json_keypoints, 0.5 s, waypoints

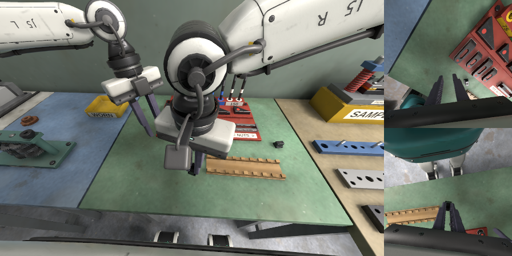R 296 8 80, 0 0 -100, 31 95 0, 12. L 409 133 94, -16 -18 -97, 75 -66 0, 29. Base. Head 3 48. Camera 149 4 392, 67 3 -74, 5 -100 0
{"right": {"points": [295.7, 7.8, 200.2, 290.8, -7.1, 80.1, 300.8, 23.7, 80.3]}, "left": {"points": [428.6, 154.7, 210.3, 427.8, 116.4, 94.0, 390.8, 149.2, 93.9]}, "base": [0.0, 0.0, 0.000], "head": [0.051, 0.836]}

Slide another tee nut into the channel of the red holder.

{"right": {"points": [414.3, -53.1, 207.4, 406.0, -58.4, 87.4, 423.3, -48.4, 87.5]}, "left": {"points": [428.7, 137.0, 204.8, 427.7, 98.8, 88.4, 390.7, 131.5, 88.5]}, "head": [0.049, 0.836]}
